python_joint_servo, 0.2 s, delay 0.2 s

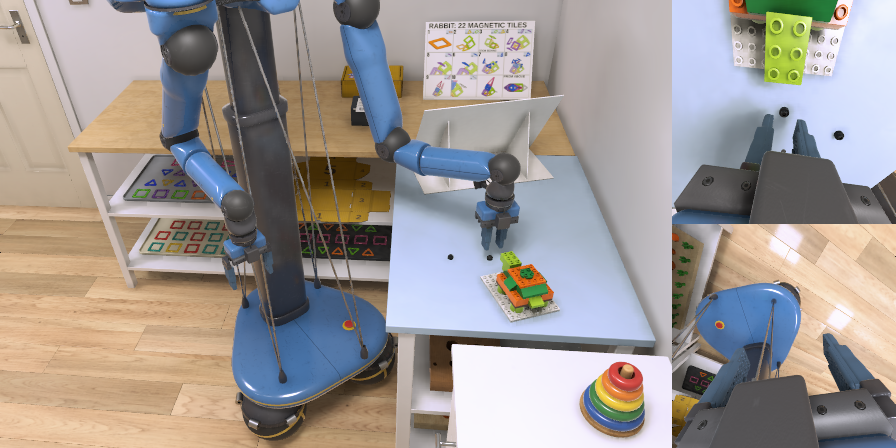R joints -2 -42 128 0 -86 2, 180 -212 774, 0 0 -100, 0 -100 0, 94. L joints 16 12 91 0 -103 -41, 492 336 817, 0 0 -100, -41 -91 0, 27. Torso joints 686. Base. Camera 1236 -593 1756, -68 42 -60, 56 83 -5
right.servo_j([-0.035, -0.731, 2.236, 0.000, -1.505, 0.035])
right.gripper.move(0.094)
left.servo_j([0.284, 0.213, 1.588, -0.001, -1.803, -0.708])
left.gripper.move(0.027)
torso.move(0.686)
base.move(0.000, 0.000, 0.000)

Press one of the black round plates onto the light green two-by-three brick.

right.servo_j([-0.034, -0.732, 2.236, 0.000, -1.505, 0.034])
left.servo_j([0.284, 0.202, 1.494, -0.001, -1.701, -0.707])
